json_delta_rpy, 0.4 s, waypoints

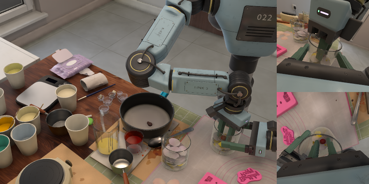R 338 -89 51, 5 -3 -100, -71 -70 -1, 26. L 343 -81 65, -25 -95 -17, -97 25 0, 89. Camera 1087 -290 849, -76 -9 -65, -12 99 0

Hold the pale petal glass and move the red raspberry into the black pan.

{"right": {"position": {"x": -0.1, "y": 0.2, "z": -0.6}, "grip": 0.18}, "left": {"position": {"x": 0.1, "y": 0.0, "z": 0.0}, "rotation": {"roll": 0.0, "pitch": 0.0, "yaw": -0.1}, "grip": 0.78}}
